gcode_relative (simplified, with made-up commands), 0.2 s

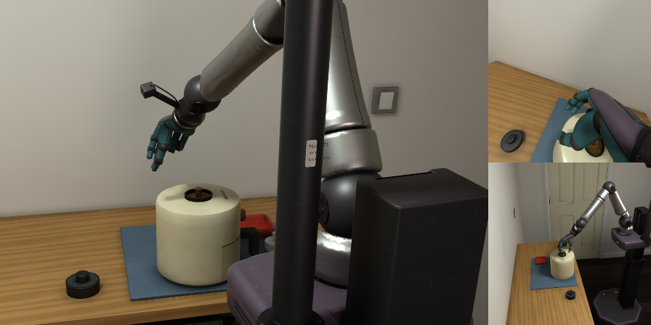R 632 171 303, 12 36 -93, 98 -17 6, 43, tips 15 17 125, 24 75 126, 6 75 126, -10 40 66, -21 39 60. Base. Camera -693 472 778, 88 -34 -33, -35 -93 3

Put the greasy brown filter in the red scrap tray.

G91 G1 X0.7 Y-42.8 Z-11.8 A2.4 B0.8 C-7.3 S36.2
M100 (thumb) 0.0 1.4 -0.6
M100 (index) 0.0 -1.9 -0.5
M100 (middle) 0.0 -1.7 -0.5
